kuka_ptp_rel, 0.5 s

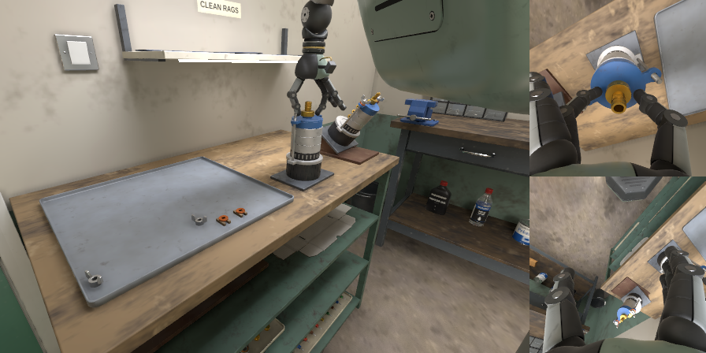R joints 141 36 -123 121 -69 34 79, 449 -185 362, 0 0 -100, 0 100 0, 126, tips 0 -75 145, 23 74 147, 0 74 147, -23 74 147. L joints 106 10 -117 72 -72 23 79, 617 79 214, -1 1 -100, -30 95 1, 46, tips 0 33 145, 23 -100 132, 0 -31 147, -23 -102 129. Torso joints 832. Base. Camera -153 219 343, 92 -2 -40, -2 -100 2

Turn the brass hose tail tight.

L: GRIP(29.5)
L: SET_thumb({thumb_x 0.0, thumb_y -8.8, thumb_z 0.0})
L: SET_index({index_x 0.0, index_y 0.2, index_z 1.2})
L: SET_middle({middle_x 0.0, middle_y 9.6, middle_z 0.0})
